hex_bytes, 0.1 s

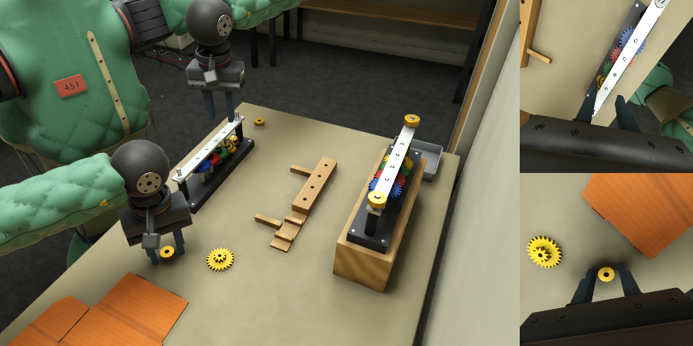R -202 594 458, 0 100 0, -91 0 -42, 40. L -107 476 741, 0 100 0, -98 0 21, 34. Camera 606, -3 66 75, 100 5 0

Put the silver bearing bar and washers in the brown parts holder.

802805803800800800A2F8B282C8618057FE900B0F
